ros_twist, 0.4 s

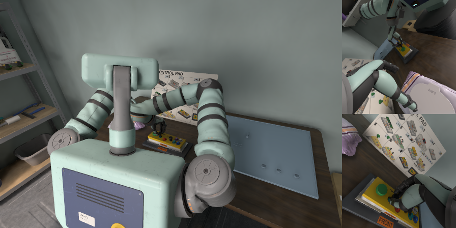R 475 73 828, 3 -1 -100, 94 -34 3, 13, tips 14 25 104, 17 51 105, 4 51 105. L 583 307 879, 0 0 -100, 13 99 0, 81, tips 13 10 103, 18 -89 104, 3 -90 105. Base. Camera -127 -263 1342, 78 34 -52, 35 -93 -9

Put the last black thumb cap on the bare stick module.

right_twist: {linear: {x: 0.001, y: 0.000, z: -0.019}, angular: {x: 0.00, y: 0.00, z: 0.00}}
right_gripper: {position: 0.000}
right_thumb: {thumb_x: 0.000, thumb_y: 0.000, thumb_z: 0.000}
right_index: {index_x: 0.000, index_y: 0.000, index_z: 0.000}
right_middle: {middle_x: 0.000, middle_y: 0.000, middle_z: 0.000}
left_twist: {linear: {x: 0.000, y: 0.000, z: 0.000}, angular: {x: 0.00, y: 0.00, z: 0.00}}
left_gripper: {position: 0.081}
left_thumb: {thumb_x: 0.000, thumb_y: 0.000, thumb_z: 0.000}
left_index: {index_x: 0.000, index_y: 0.000, index_z: 0.000}
left_middle: {middle_x: 0.000, middle_y: 0.000, middle_z: 0.000}
cmd_vel: {linear: {x: 0.000, y: 0.000}, angular: {z: 0.000}}
